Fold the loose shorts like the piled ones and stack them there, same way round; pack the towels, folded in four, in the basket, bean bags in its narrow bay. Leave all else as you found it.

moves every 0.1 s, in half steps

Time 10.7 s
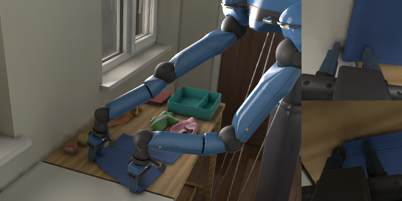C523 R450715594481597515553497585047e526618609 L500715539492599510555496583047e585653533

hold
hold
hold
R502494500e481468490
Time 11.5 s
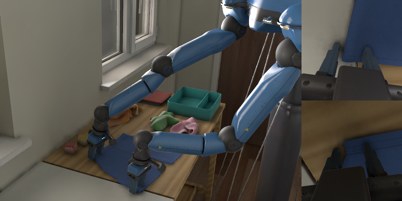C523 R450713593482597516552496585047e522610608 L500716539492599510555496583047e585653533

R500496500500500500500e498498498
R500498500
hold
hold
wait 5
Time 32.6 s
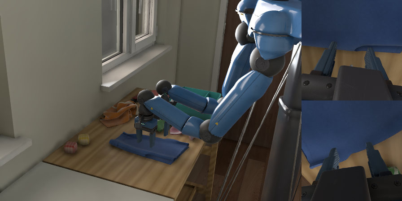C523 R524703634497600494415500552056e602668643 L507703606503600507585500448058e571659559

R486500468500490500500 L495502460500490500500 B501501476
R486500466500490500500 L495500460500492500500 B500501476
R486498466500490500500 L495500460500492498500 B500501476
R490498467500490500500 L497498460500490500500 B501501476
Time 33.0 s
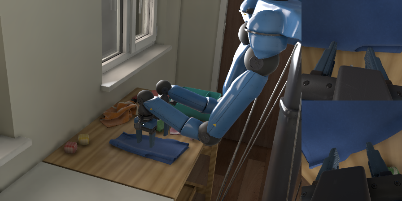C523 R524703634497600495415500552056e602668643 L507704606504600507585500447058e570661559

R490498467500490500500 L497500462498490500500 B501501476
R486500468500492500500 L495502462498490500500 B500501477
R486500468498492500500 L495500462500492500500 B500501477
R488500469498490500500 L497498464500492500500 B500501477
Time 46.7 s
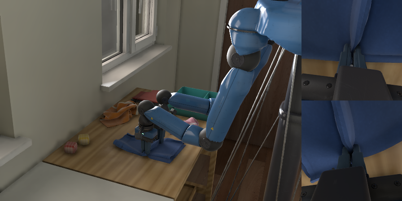C523 R524716634496600494415499553008e606665642 L508716607503600506585501448008e571667558

R502482502502500504500 L500482500502500504500
R502464500505500507500 L498466500505500507500
R502450500507500511500 L498450500507500509500
R500444500508500513500 L500444500507500511500
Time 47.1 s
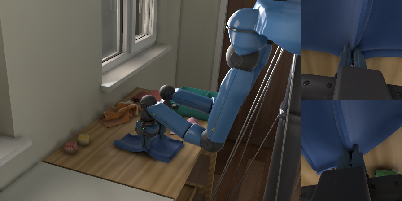C523 R525707634489599499415491552008e609666641 L508707607497599511585508448008e573668557

R500444500508500513500 L500446500508500513500
R498446500510500515500 L500446500508500515500
R498446500512500517500 L498446502510500517500
R496444501512500519500 L496446502512500519500
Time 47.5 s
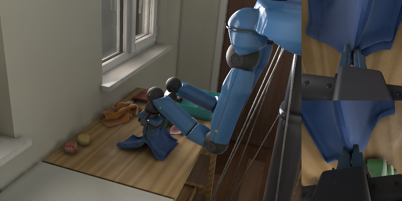C523 R524696634479598505417479551008e611666640 L508697607487598516583520449008e576668555

R496444502513500521500 L496446501512500519500
R496444502510500519500 L496446501510500517500
R496442502510500517500 L496446502510500517500
R494442503510500517500 L494444503510500517500
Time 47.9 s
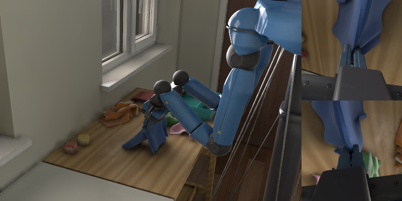C523 R524683635465593513421463549008e613667639 L507685608474593525580536451008e579669553

R492444503510500517500 L492444503510500517500
R492444503510500517500 L492446503510500517500
R492444503510500515500 L492446503510498517500
R487446506510498513500 L491446505508498513500
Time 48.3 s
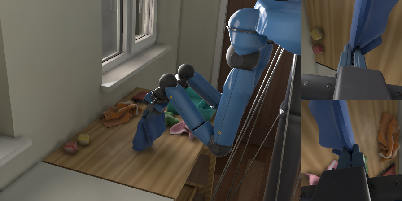C523 R522670636453586520427449545008e612666638 L505671608461586532574550455008e579669552

R481448510507496511500 L487446508505498509500
R473450513505496509500 L479448511505496509500
R468452516505496507500 L473452511505496509500
R464456517505496507500 L470454514505496509500
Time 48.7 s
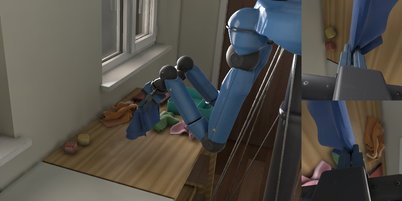C523 R515659639447582522429442540008e606664637 L500660611454582534571557459008e574668556

R464462517503496508500 L468458514505496507500
R464468517 L466464516503496506500
R462470519502498502500 L464468517501496504500
R458472521502496502500 L462472517500496502500
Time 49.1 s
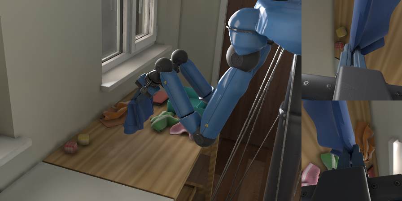C523 R507652643444580522429440538008e598661637 L492652614450580534571560462008e566665562

R456476522500496502500 L458476519
R452480522500496502500 L454478522502496502500
R452482522500496502500 L454480522502496502500
R462488519 L460486517500496502500
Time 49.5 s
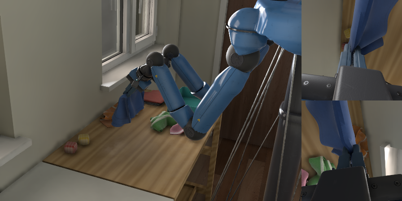C523 R496648648443579521429439536008e589657639 L482648619449579533571561465008e557661568

R471492514500498502500 L471492512
R485496506 L487496508
hold
R502498500
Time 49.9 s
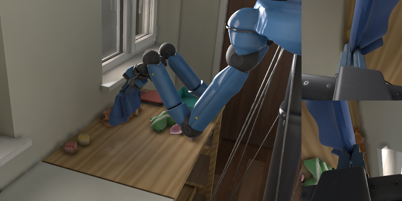C523 R493647649442579520429439535008e586655640 L479647620448579533571561465007e554660570

hold
hold
hold
hold
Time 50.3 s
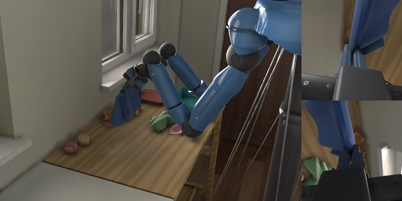C523 R493647649442579520429439535008e586655640 L479647620448579533571561465007e554660570

hold
hold
hold
hold
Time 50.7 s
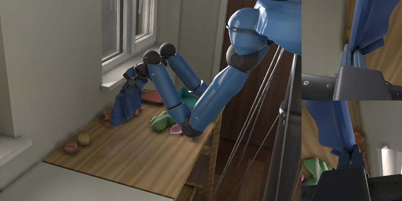C523 R493647649442579520429439535008e586655640 L479647620448579533571561465007e554660570

hold
hold
hold
hold
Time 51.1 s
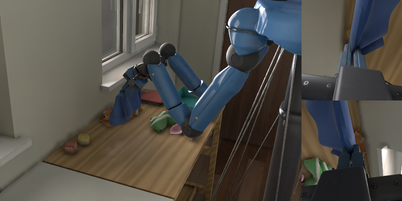C523 R493647649442579520429439535008e586655640 L479647620448579533571561465007e554660570

hold
hold
hold
hold
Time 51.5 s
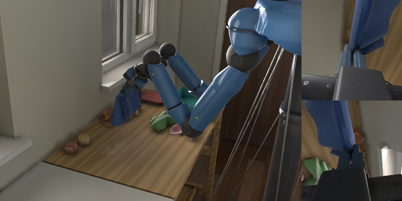C523 R493647649442579520429439535008e586655640 L479647620448579533571561465007e554660570

hold
hold
hold
hold
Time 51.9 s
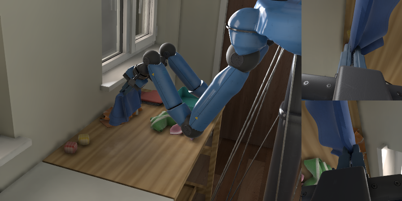C523 R493647649442579520429439535008e586655640 L479647620448579533571561465007e554660570

hold
hold
hold
hold
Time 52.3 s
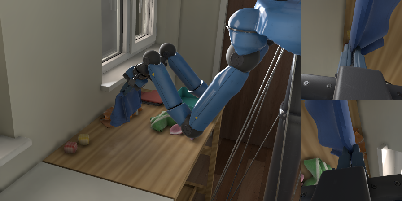C523 R493647649442579520429439535008e586655640 L479647620448579533571561465007e554660570

hold
B500495499
B501486498
B502475497
